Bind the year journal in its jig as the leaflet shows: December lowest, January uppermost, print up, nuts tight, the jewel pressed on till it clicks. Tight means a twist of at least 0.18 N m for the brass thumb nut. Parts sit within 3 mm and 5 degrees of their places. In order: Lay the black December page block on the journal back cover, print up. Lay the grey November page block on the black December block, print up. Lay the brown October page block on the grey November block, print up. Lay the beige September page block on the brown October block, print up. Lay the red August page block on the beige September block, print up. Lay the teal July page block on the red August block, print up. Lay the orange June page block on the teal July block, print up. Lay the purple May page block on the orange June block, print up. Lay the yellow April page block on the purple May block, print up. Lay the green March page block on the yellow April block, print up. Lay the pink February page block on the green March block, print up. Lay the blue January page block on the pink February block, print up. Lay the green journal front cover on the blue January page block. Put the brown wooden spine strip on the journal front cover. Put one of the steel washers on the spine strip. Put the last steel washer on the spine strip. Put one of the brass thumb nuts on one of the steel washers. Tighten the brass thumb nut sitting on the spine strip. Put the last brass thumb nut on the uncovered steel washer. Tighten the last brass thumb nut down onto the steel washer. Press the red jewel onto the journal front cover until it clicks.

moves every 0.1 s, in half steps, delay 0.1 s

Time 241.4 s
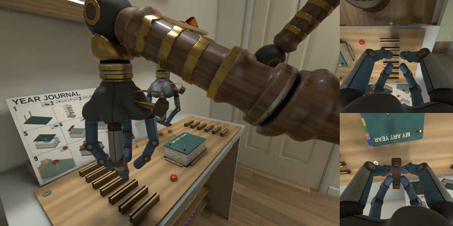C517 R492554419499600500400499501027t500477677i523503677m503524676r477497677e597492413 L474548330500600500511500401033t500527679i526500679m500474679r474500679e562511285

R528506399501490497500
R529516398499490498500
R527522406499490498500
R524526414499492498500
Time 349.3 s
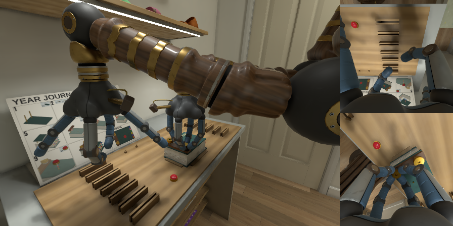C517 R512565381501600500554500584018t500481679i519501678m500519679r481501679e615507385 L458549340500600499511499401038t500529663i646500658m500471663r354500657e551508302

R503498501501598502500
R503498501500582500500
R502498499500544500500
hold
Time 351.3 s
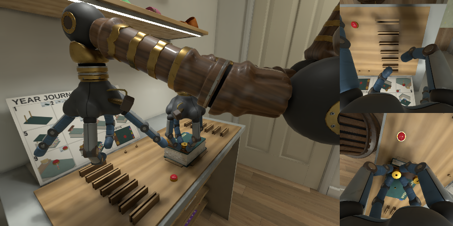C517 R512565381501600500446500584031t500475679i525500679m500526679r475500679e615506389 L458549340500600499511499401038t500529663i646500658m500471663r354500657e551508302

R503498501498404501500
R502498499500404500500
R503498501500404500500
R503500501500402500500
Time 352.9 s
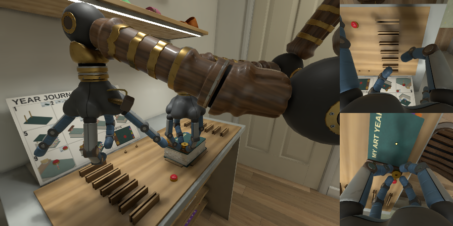C517 R512565380501600501550500413031t500475679i525500679m500526679r475500679e612500410 L458549340500600499511499401038t500529663i646500658m500471663r354500657e551508302

R503498501497394499500
R503498501497394499500
R501496502498394501500
R503496501498394501500
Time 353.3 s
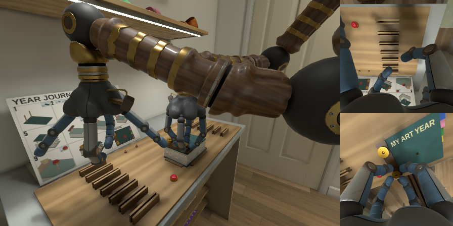C517 R512565381500600500597500477031t500475679i525500679m500526679r475500679e607493423 L458549340500600499511499401038t500529663i646500658m500471663r354500657e551508302

R503498501500410500500
R502498499499452498500
R502498499497488499500
hold
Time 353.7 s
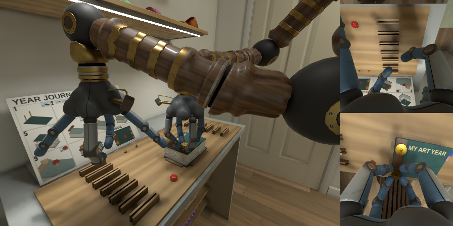C517 R512565381501600501596499529031t500475679i525500679m500526679r475500679e602485432 L458549340500600499511499401038t500529663i646500658m500471663r354500657e551508302

hold
Rt500505500i495500500m500495500r505500500
R502498499500502500500m500494500r506500500
Rt500505500i494500500m500494500r506500500
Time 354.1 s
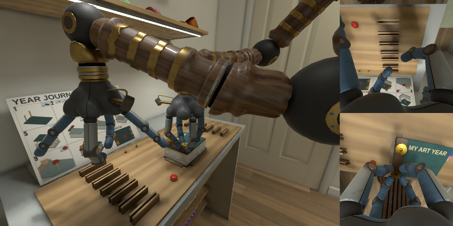C517 R512564381500600500596500528026t500477679i523500679m500524680r477500680e602485432 L458549340500600499511499401038t500529663i646500658m500471663r354500657e551508302

R502498499500502500500t500500499i494500499m500494499r507500499
R503500501500504500500t500500499i499500499m500496499r502500499
Rt500506498i492500496m500492496r508500496
R502500499501506502500t500511495i486500492m500487492r514500491
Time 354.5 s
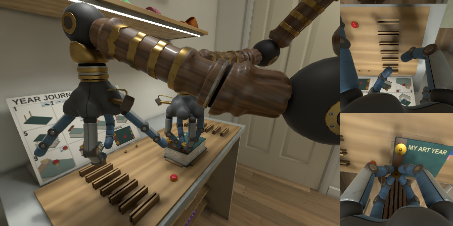C517 R512564381501600500597499526022t500478679i521500680m500520680r480500680e602485432 L458549340500600499511499401038t500529663i646500658m500471663r354500657e551508302

R502500499501510502500t500514493i481501489m500482489r520500488
R503498501500524500500r519499489
R503498501500544500500i482500490r518499490
R502498499500574500500
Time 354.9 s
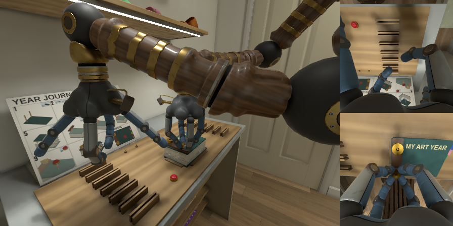C517 R512565381500600500599500512018t500480678i519500679m500519679r481500679e603487431 L458549340500600499511499401038t500529663i646500658m500471663r354500657e551508302

R502498499500598500500
R502498499500610500500
R502498499503612501500
R503498501503612501500
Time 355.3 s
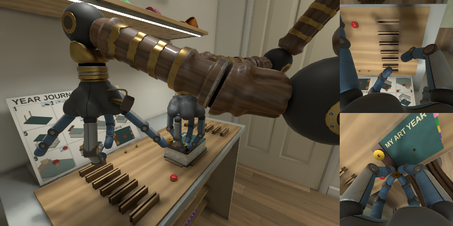C517 R512565381500600499581499441018t500481678i519500679m500519679r481500679e609495421 L458549340500600499511499401038t500529663i646500658m500471663r354500657e551508302

R503498501502610499500
R502498499502608499500
R502498499503608501500
R503498501501606502500
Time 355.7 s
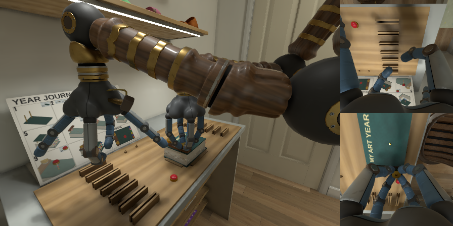C517 R512565381501600500511500401018t500481678i520500679m500519679r481500679e612501408 L458549340500600499511499401038t500529663i646500658m500471663r354500657e551508302

R504498500500606500500
R504498500502604499500
R502498499502602499500
R502498499501602502500
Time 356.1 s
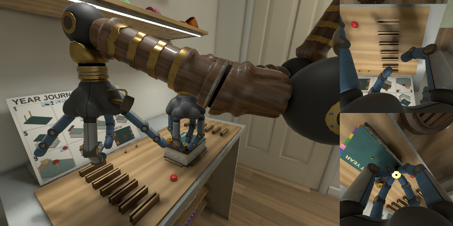C517 R512565381501600500436500423018t500480678i519500679m500519679r481500679e614504399 L458549340500600499511499401038t500529663i646500658m500471663r354500657e551508302

R502498499501602502500
R502498499500600500500
R502498499500598500500
R502498499500598500500e498500492
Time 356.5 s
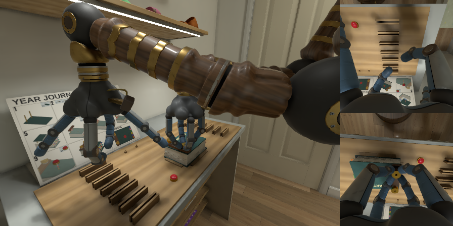C517 R512565381501600500400501490018t500480678i519500679m500519678r481500679e615506393 L458549340500600499511499401038t500529663i646500658m500471663r354500657e551508302

R502498499500598500500
R502498499501596502500
R504498498501596502500
R502498499500596500500
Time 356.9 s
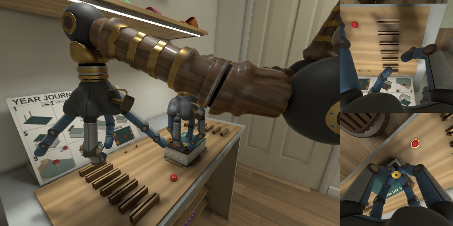C517 R512565381500600500420500560018t500481678i519500679m500519678r481500679e615506390 L458549340500600499511499401038t500529663i646500658m500471663r354500657e551508302

R502498499500598500500
R502498499501598502500
R502498499501596502500
R502498499500596500500
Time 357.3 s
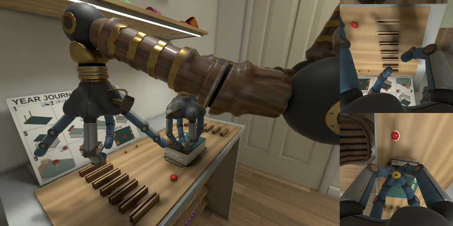C517 R512565381500600500482500598018t500481678i519500679m500519678r481500679e616507387 L458549340500600499511499401038t500529663i646500658m500471663r354500657e551508302

R502498499500598500500
R502498499501598502500
R502498499501596502500
R502498499500596500500
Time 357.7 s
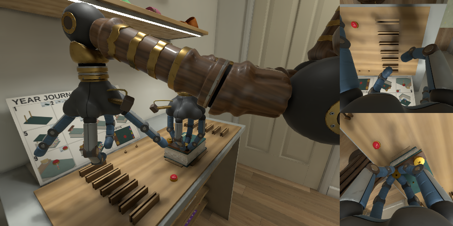C517 R512565381500600500553500585018t500481678i519500679m500519678r481500679e616507385 L458549340500600499511499401038t500529663i646500658m500471663r354500657e551508302

R502498499500598500500
R502498499500582500500
R502498499500544500500
hold
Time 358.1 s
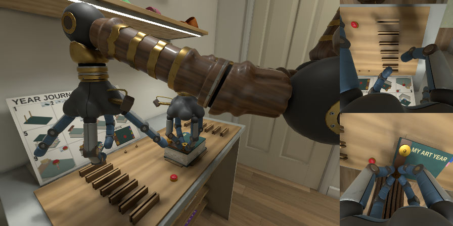C517 R512565381501600499593500536018t500481678i519500679m500519678r481500679e616507383 L458549340500600499511499401038t500529663i646500658m500471663r354500657e551508302

hold
R502498499501496502500t500510495i485499492m500485492r516499491
R502498499501494502500t500504498i494499497m500494497r507499497
R500498500500490500500t500499500i501500500m500501500r499500500
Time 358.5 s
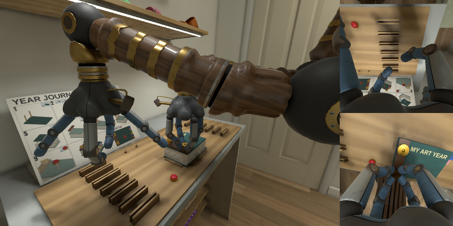C517 R512565381500600500594500535019t500480678i520500679m500519679r481500679e616507383 L458549340500600499511499401038t500529663i646500658m500471663r354500657e551508302

R500498500500478500500t500499500i501500500e493498513
R502498499500448500500t500498500i501499500m500501500r499500500
R503498501500420500500t500498500i502499500m501501500r498500500
R503498501500406500500t500496500i503500499m501503499r496500499
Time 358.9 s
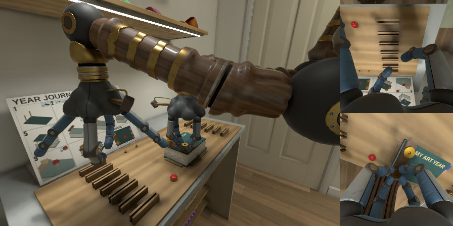C517 R512565380500600500579500561024t500478679i522500679m499522679r479500679e616507384 L458549340500600499511499401038t500529663i646500658m500471663r354500657e551508302

R503498501500402500500t500498500i503500499
R503498501500402500500m501502499
R503500501500404500500r498500500
R503500501498404501500t500499500
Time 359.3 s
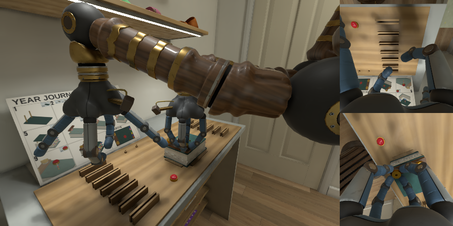C517 R512565381500600501517499598029t500476679i525500678m500524678r476500678e616507386 L458549340500600499511499401038t500529663i646500658m500471663r354500657e551508302

R504498500497404499500
R504498500500404500500
R503498501500402500500e494496519
R502498499500402500500
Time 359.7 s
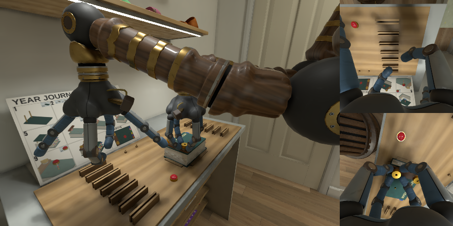C517 R512565380500600500447500585030t500475679i525500678m501525678r475500678e616507387 L458549340500600499511499401038t500529663i646500658m500471663r354500657e551508302

R501498502500404500500
R502500499500404500500
R503498501500404500500
R504498500500404500500
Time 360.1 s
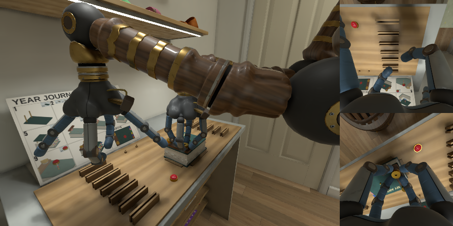C517 R512565380500600500403500526030t500475679i525500678m501525678r475500678e615506391 L458549340500600499511499401038t500529663i646500658m500471663r354500657e551508302

R503498501500402500500e494492526
R503500501499400498500
R504498503499400498500
R504498498500398500500
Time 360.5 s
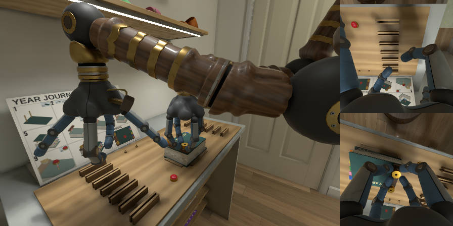C517 R512565381500600500412500453030t500475679i525500678m501525678r475500678e615505395 L458549340500600499511499401038t500529663i646500658m500471663r354500657e551507302

R502498499500398500500
R503498501500400500500
R503498501498398501500e489488540
R502498499498396501500
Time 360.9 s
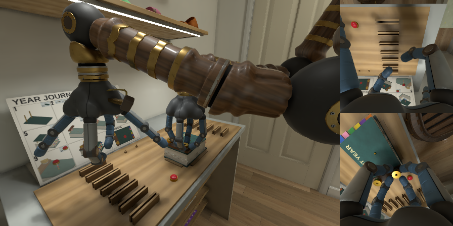C517 R512565380500600500470500404030t500475679i525500678m501525678r475500678e614504400 L458549340500600499511499401038t500529663i646500658m500471663r354500657e551507302

R503498501500394500500
R503498501500394500500
R503498501500394500500
R503498501499394498500
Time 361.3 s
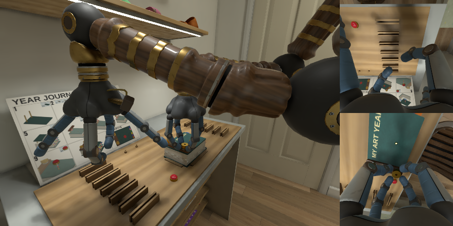C517 R512565381500600501549501413030t500475679i525500678m501525678r475500678e612501409 L458549340500600499511499401038t500529663i646500658m500471663r354500657e551508302

R503498501499394498500
R503498501497394499500
R503498501497394499500
R503496501498394501500
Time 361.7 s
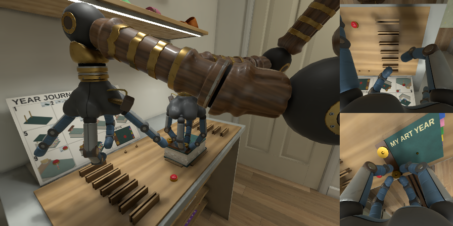C517 R512565381501600501597500476030t500475679i525500678m501525678r475500678e608494421 L458549340500600499511499401038t500529663i646500658m500471663r354500657e551508302

R502496499498412501500
R502498499497454499500
R502498499497486499500
hold
